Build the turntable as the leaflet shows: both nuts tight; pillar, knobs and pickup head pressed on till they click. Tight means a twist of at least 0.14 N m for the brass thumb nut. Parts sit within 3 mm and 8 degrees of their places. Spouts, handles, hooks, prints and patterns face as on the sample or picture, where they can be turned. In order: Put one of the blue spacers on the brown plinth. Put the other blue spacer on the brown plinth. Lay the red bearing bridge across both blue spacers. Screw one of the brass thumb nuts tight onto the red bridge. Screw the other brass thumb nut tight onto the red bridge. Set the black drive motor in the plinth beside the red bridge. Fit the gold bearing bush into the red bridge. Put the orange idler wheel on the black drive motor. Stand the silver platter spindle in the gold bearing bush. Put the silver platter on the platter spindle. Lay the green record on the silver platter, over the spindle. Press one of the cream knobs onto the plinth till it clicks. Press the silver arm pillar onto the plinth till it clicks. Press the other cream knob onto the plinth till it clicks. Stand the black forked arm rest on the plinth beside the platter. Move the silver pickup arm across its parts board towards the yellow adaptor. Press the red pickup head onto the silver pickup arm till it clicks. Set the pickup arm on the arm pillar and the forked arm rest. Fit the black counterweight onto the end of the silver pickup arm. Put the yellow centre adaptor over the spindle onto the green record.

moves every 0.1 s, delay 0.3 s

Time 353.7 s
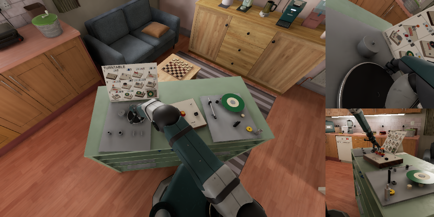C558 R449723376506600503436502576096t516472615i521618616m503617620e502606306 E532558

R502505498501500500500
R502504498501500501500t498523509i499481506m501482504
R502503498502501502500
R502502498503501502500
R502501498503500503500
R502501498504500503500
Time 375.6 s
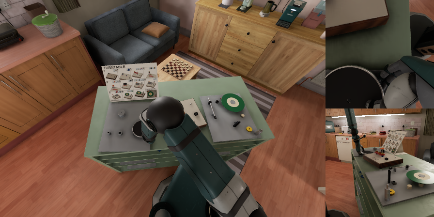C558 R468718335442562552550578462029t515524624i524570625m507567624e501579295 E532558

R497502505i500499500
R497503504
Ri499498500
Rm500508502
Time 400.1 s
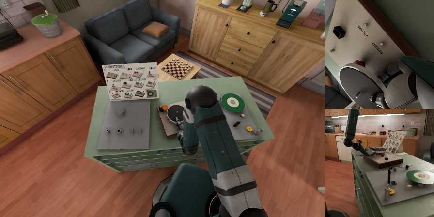C559 R523702355467488594507599515006t515538623i522560624m506558625e531593316 E532558

R501499499t499497499i500504500m500504500
Ri500503500m500504500
R501500499
hold
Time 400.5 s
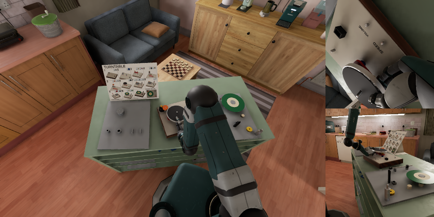C559 R523701355467488594507599515011t516535624i523563625m506560625e531592316 E532558

Rt500499500i499500499
Rm500501499
hold
Rm500502500
hold
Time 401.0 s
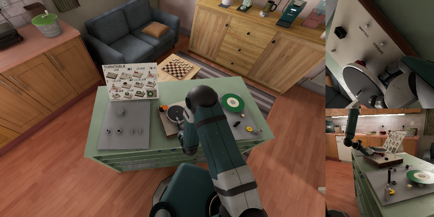C559 R523701355467488594507599515015t515533623i522565624m506562625e531592316 E532558

R501500498
R501500496
R502500493
R502500490i501499500
R502500489
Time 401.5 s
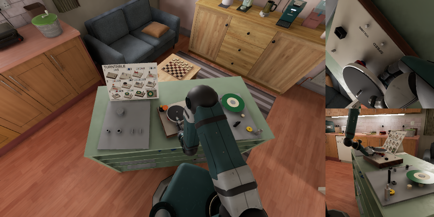C559 R523701354467488594507599515016t515533623i522566624m506563625e531592316 E532558

R502500489i501499500
R503500488i500499500
R503500487i500499501
R503500486i499499501m499501501
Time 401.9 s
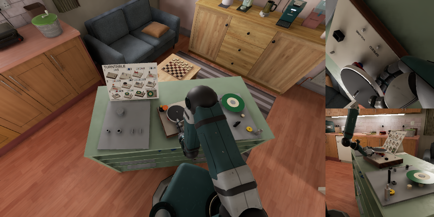C559 R524701350467488594507599515016t515533623i523565624m506563625e531593316 E532558

R502500487
R502500490i499498499
R501500495i500496499
Rt500498500
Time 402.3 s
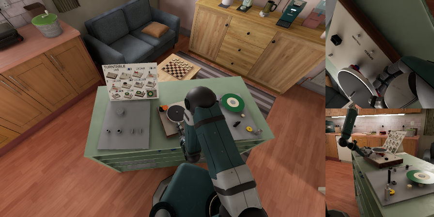C559 R525701344467488594507599515016t515533623i522565625m506564626e530595316 E532558

Rt500497501i501499501m501500500
Ri501501501
R500496500499499499500t501500500i501502500m501498499
R501490499495499496500t501507499i501498499m500495498
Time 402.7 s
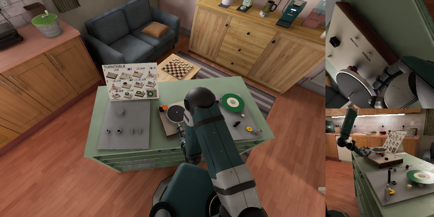C559 R526701343467488594507599515016t514532623i522561625m506564626e530595316 E532558

R502483499491499495500t501502500i501498500m500498499
R503477499489499494500t501505499i500496499m500497499
R508478501490500495500t500497501i500501501m500502501
R515485505493503497500
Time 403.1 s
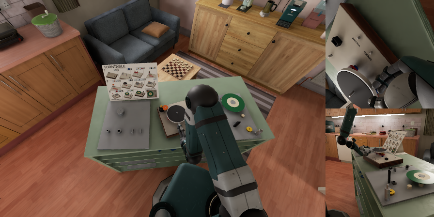C559 R526698343465496594511599508011t515534623i524561625m506561624e531586314 E532558

R526494510493507498500
R538502514492511498500i500501500
R546506516491513499500
R548507517490513499500
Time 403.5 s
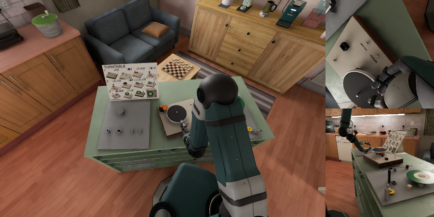C559 R533692345470510595517598495015t515532624i524562626m506562625e538571308 E532558

R549508518489513499500
R550509518489513500500
R550509518490512500500
R550510517490511501500
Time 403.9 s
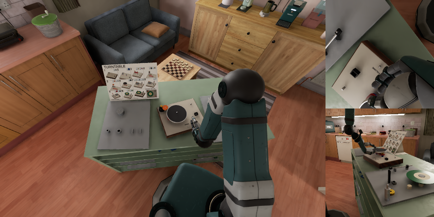C559 R553695352488524596516596477016t515532624i524562625m506562625e551567306 E532558

R550510517490511501500
R550510517490511502500
R550511518490510502500
R550512517490510503500
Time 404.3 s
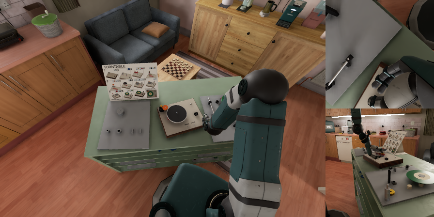C559 R574700359504539592509592461016t515532624i524562625m506562625e563567306 E532558

R550511517490509503500
R550511517490509503500
R549512517491508503500
R547513516491507503500
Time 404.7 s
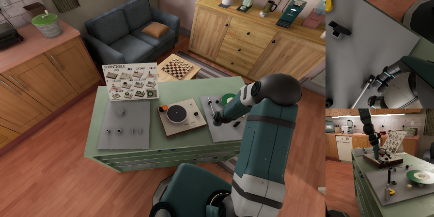C559 R595706367515552584499585447016t515532624i524562625m506562625e574572306 E532558

R542513515492507503500
R535511512494506503500
R526510508495504502500
R516510505497502501500
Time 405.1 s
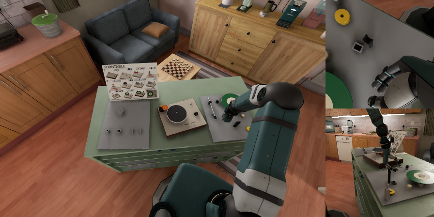C559 R615712374521564574488577437016t515532624i524562625m506562625e584583308 E532558

R508508503
R503504501
R501500500500500500500
hold
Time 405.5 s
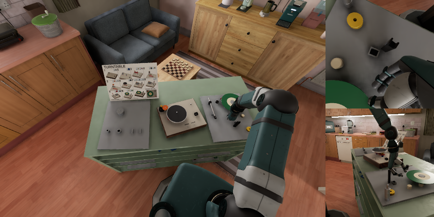C559 R623716376522568570484573434016t515532624i524562625m506562625e588591310 E532558

hold
R502500507
R505500514
R506500515
R506500512
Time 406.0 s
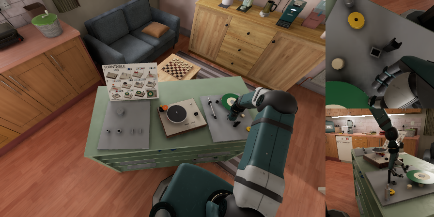C559 R624716377522568570484573434016t515532624i524562625m506562625e588592310 E532558

R503500507
hold
hold
hold
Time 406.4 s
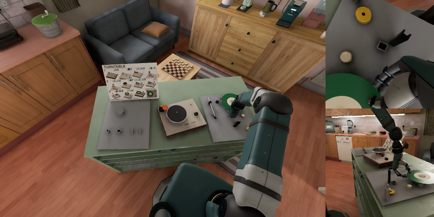C559 R626716382522568570484573433016t515532624i524562625m506562625e588596311 E532558

Rt500505500i500495500m500495500
hold
Ri500494500m500495500
Rt500504500i500494500m500495500
Rt500504500i500494500m500495500
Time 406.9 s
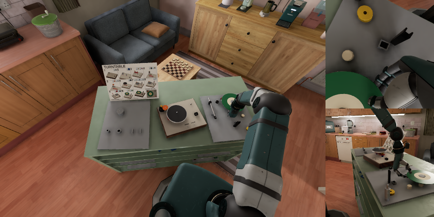C559 R626716383522568570484573434012t515534624i524560626m506560625e588596311 E532558

Rt500499500i500499499m500495500
Rt500507498i499494498m500497498
Rt502522491i497487495m499491495
Rt505535482i495481492m499486491
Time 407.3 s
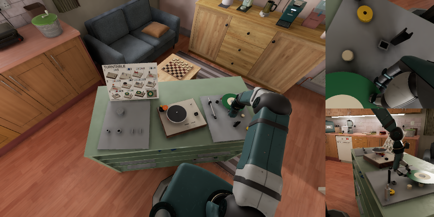C559 R626716383522568570484573434004t515537625i524556627m506555626e588596311 E532558

Rt506538478i495480490m498483489
R500499499502500499500t506537479m500483489
R500498498507500496500i492483491
R500497497511500494500i495482491
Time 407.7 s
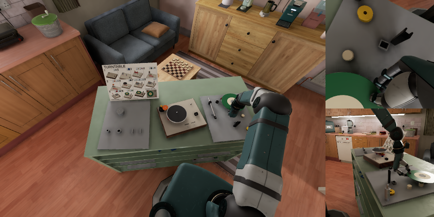C558 R626716383522568570484574434000t515539624i527552625m503553625e588596311 E532558

R500496497513500494500t506535480
R500495498513500494500
R500496498513500494500
R500495499513500494500
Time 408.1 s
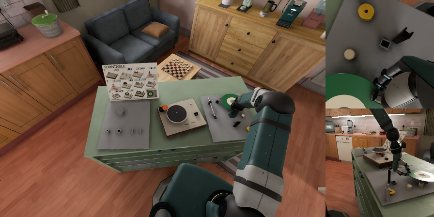C559 R626714383525559577488581442000t515540623i525551625m506553624e588592310 E532558

R500495498513500494500
R500495498513500493500i494484492m498485492
R500496499514500493500
R499496499514500493500
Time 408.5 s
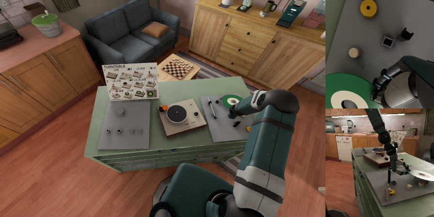C559 R626711383530538588498592461000t515540623i525551624m506551623e587589309 E532558

R499496499513500494500
R500495500513500494500
R500495500514500493500t506537479m498487493
R500497499511500495500
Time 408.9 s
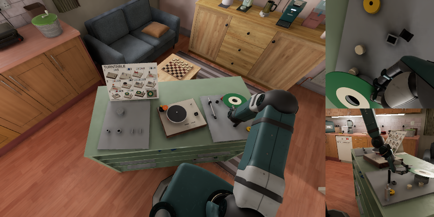C559 R626709382533516593508598481000t515540623i524550624m507551623e588592310 E532558

hold
R500499500501500499500
R500499500
hold
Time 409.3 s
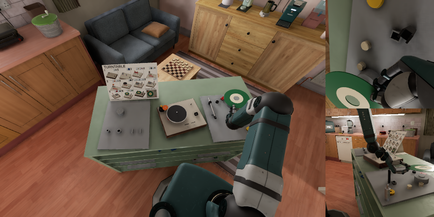C559 R626706382534499594515599496000t515540623i524550624m505551623e588595311 E532558

R495497498
R487490495500498500500
R474486490499497500500
R462486485499495501500
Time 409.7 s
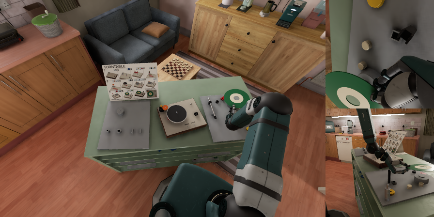C559 R626706382534498594516599497000t515540623i524550624m504551623e588595311 E532558

R454487483499493501500
R451488482498492500500
R450489482498492500500
R450489482498492501500
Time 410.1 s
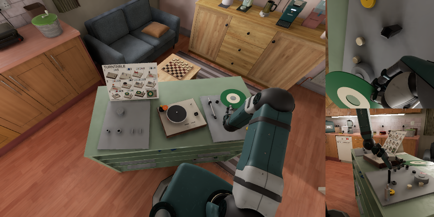C559 R613701377528499596515599496000t515540623i524550624m504551623e581586311 E532558

R450490482498491501500
R450491481498490500500
R449491482499490500500
R449491482499490500500
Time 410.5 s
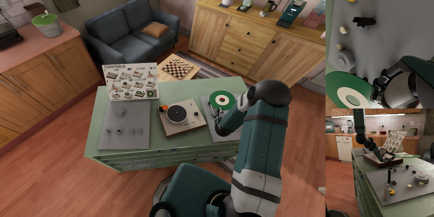C559 R591696369516503599514599495000t515540623i524550624m504551623e571578310 E532558

R450491482498489500500
R449492481498488500500
R449493481498488500500
R449494482498488500500
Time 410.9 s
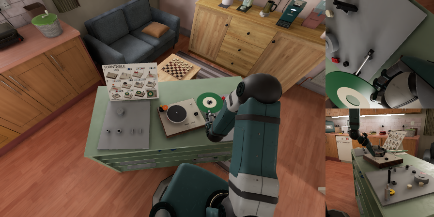C559 R569692361501505600515599494000t515540623i524550624m504551623e559572309 E532558

R450495483498487500500
R451496483498487500500
R455499483498488500500
R462502486499490500500
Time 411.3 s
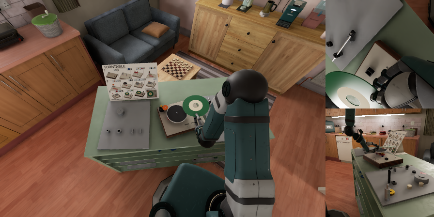C559 R548689353483509598516599494000t515540623i524550624m504551623e546568307 E532558

R472506490499492500500
R484510495
R493510498500498500500
R497505499
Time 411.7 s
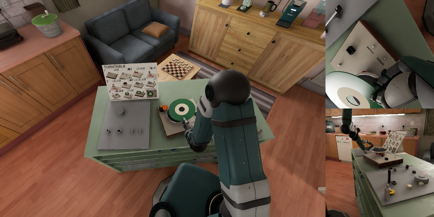C559 R530690346468511594517598494000t515540623i524550624m504551623e536568305 E532558

hold
Rt506537478i494483491
hold
hold
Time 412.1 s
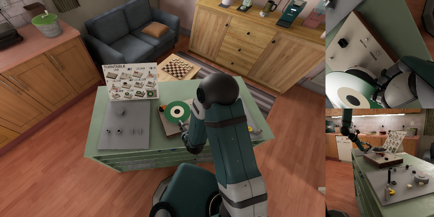C559 R527693345465512593517598494000t515540623i524550624m504551623e534571307 E532558

R501502500499500500500t505535480i495484492m501488494
R501504499498500500500t504529485i495487494m501491496
R501505499497500499500t504525488i497489495m502493497
R501505500497500499500t504523490i500491496m503494498
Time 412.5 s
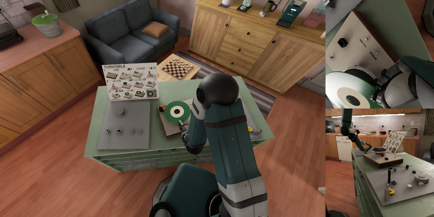C559 R527693345465512593517598494000t515540623i524550624m504551623e534571307 E532558

R500505501498500500500t503520491i501492497m501497499
R500506500498500500500t502519492m500498500
R500505500t502518493m499499500
R501503500
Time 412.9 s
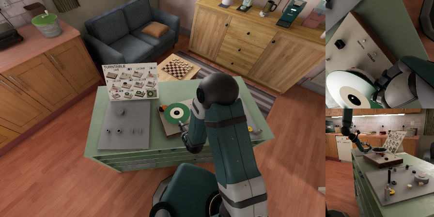C559 R527695345465516592518598490000t515540624i523551625m507551624e534571307 E532558

Rt502517493i498493497
Rm500497498
R500500500t502516493
hold
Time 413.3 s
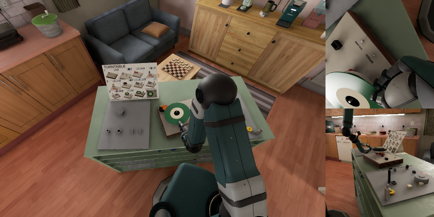C559 R527697345466517592519598489000t514540624i523551625m506553625e534572308 E532558

Rt502515494i499494497m500497499
hold
Ri499494498
hold
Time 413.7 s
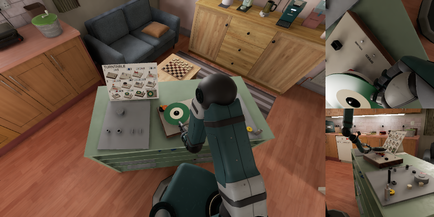C559 R527697345465517592519598489000t514540623i523552625m506553624e534572308 E532558

R500499500t501508498i499497499m500498500
R499496500t500499500i500500499m500499500
R499496499t500498500i500502500m500502500
R500499497t500496500i500504500m500505500
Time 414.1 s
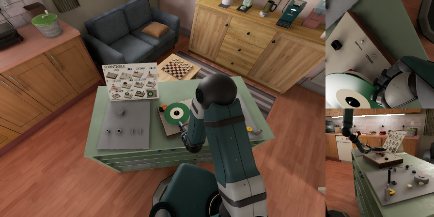C559 R527697345465517592519598489000t514540623i524552625m507553624e534572308 E532558

R501503496t500495500i500507500m500507500
R501505497t501495500i500508500m500506500
R501505498i500505500
R501505498m500502501
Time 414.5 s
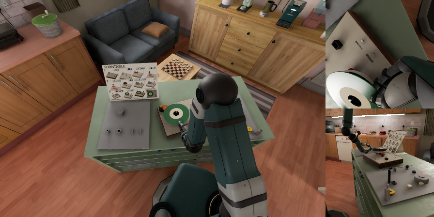C559 R527696345465517592518598488004t514537624i524555625m507556625e534572307 E532558

R501505498
R500505498
R501504496
R502502492
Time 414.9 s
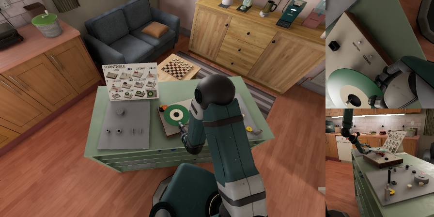C559 R527699344465517592518598489014t515533624i524562625m507561625e534574309 E532558

R503500489
R503497488
R502492489
R502486492i500500501
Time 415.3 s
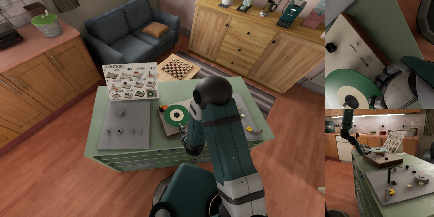C559 R528700341465517592518598488014t515532624i524561625m507561626e533576310 E532558

R501481495
R500477498
R500482499
R500491500
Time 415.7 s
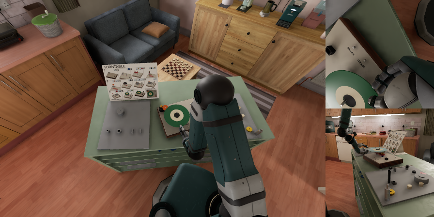C559 R528696337465517592518598488014t515532624i524562625m507561626e534571307 E532558

hold
hold
hold
hold
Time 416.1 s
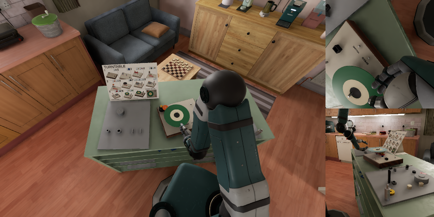C559 R528690337465517592518598488014t515532624i524561626m507561626e535565303 E532558

hold
R507498504501499496500t500494501i500506500m500506500
R515496507501497492500t500489501i500511500m500511500
R525497511501496488500
R532500514502495486500
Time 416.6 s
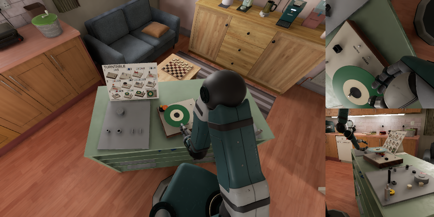C559 R529690337465517592519598489014t515532624i524562626m507561626e536565303 E532558

R536503516501495484500
R538505517500494483500
R538505517500494483500
R537505516499493484500
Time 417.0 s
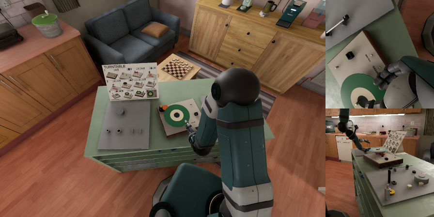C559 R539689342463522590537592493035t515522625i524572626m507572626e546564304 E532558

R537505516498493484500
R537504516498492484500
R537504516498492484500
R536505516497492485500
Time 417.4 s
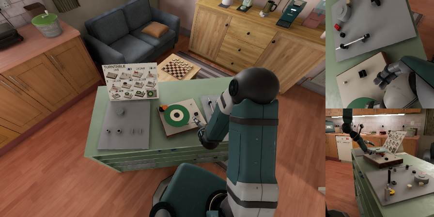C559 R555692349460533586560580497036t515522625i524572626m507572626e557565305 E532558

R536506516496491485500
R535505516495491485500
R535505515495490486500
R534505515495490486500
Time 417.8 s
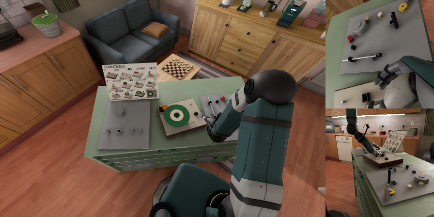C559 R570694356459546579577564503036t515522625i524572626m507572626e567566304 E532558

R534505515495490486500
R534505515495489486500
R533505515495489487500
R532505515494489487500
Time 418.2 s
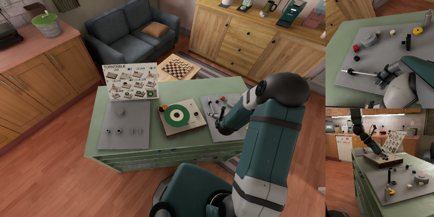C559 R584697363459560569588547511036t515522625i524572626m507572626e574569304 E532558

R531505514494489488500
R531505514494489488500
R531505514494488488500
R531505515494488488500
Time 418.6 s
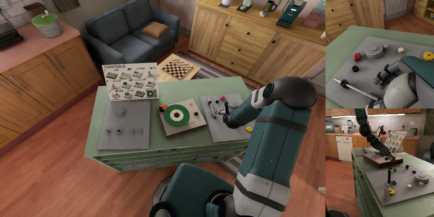C559 R598700369462573556592530523036t515522625i524572626m507572626e581572304 E532558

R530505514494488488500
R530506514494488489500
R529506514493487489500
R529506514493487489500
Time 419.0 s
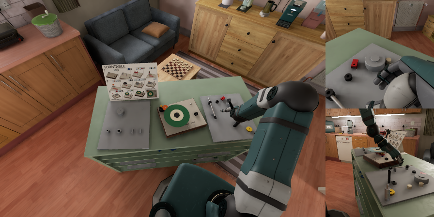C559 R611703375467584542591517538036t515522625i524572626m507572626e586577304 E532558

R529506514494487489500
R528506514494487490500
R528506513494487490500
R528507513494487490500
